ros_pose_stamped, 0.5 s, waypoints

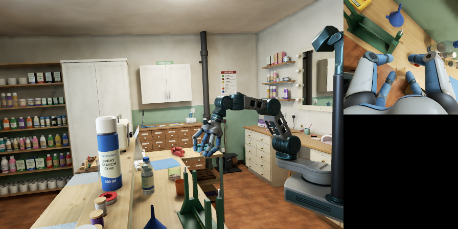R 381 512 277, 16 43 -89, 86 -51 -9, 50, tips 0 -38 158, 38 0 157, 0 31 159, -31 0 159. Base. Camera -304 1181 564, 81 -58 -10, -59 -81 -6
pose: {position: {x: 0.3810, y: 0.5124, z: 0.2767}, orientation: {x: -0.850, y: -0.471, z: -0.179, w: 0.153}}
gripper: {position: 0.0503}
thumb: {thumb_x: 0.0000, thumb_y: -0.0385, thumb_z: 0.1580}
index: {index_x: 0.0384, index_y: 0.0000, index_z: 0.1575}
middle: {middle_x: 0.0000, middle_y: 0.0308, middle_z: 0.1587}
ring: {ring_x: -0.0309, ring_y: 0.0000, ring_z: 0.1587}
base: {forward: 0.0000, left: 0.0000, turn_left: 0.000}

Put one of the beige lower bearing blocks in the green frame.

pose: {position: {x: 0.3720, y: 0.6315, z: 0.2720}, orientation: {x: -0.954, y: -0.190, z: -0.129, w: 0.191}}
gripper: {position: 0.0353}
index: {index_x: 0.0383, index_y: 0.0000, index_z: 0.1575}
middle: {middle_x: 0.0000, middle_y: 0.0234, middle_z: 0.1564}
ring: {ring_x: -0.0234, ring_y: 0.0000, ring_z: 0.1564}
base: {forward: 0.0000, left: 0.0000, turn_left: 0.001}
